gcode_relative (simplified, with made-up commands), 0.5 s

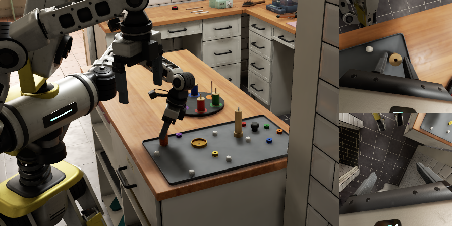R 404 5 432, 0 0 -100, 0 100 0, 110. L 122 421 53, -33 -17 -93, -47 88 0, 41. Base. Camera 1071 -747 848, -56 71 -43, 80 60 -5

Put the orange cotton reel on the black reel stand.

T2 G91 G1 X0.3 Y0.2 Z-1.6 A0.0 B0.0 C0.0 S26.3
